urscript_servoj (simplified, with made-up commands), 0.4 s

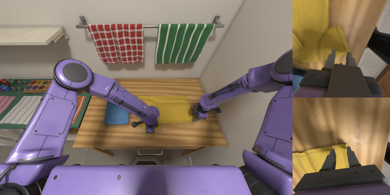R joints 131 20 -5 114 -29 -20 -71, 420 -337 852, 0 0 -100, -100 -1 0, 36. L joints 108 0 49 110 -69 -54 25, 337 -22 852, 0 0 -100, -100 -1 0, 36. Torso joints 803. Base. Head 0 54. Camera 123 0 1509, 58 0 -81, 0 -100 0
right: servoj([2.2806, 0.3542, -0.0809, 1.9818, -0.5097, -0.3478, -1.2444])
right: rq_move(157)
left: servoj([1.8885, -0.0038, 0.8516, 1.9130, -1.2067, -0.9344, 0.4402])
left: rq_move(157)
set_torso([0.803])
set_base([0.000, 0.000, 0.0000])
set_head([0.0006, 0.9512])

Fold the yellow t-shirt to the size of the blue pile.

right: servoj([2.1857, 0.3442, -0.0632, 1.9290, -0.5228, -0.3013, -1.2450])
left: servoj([1.8338, -0.0367, 0.8115, 1.8649, -1.2568, -0.8957, 0.4421])
set_base([0.000, 0.000, -0.0001])
set_head([0.0030, 0.9502])
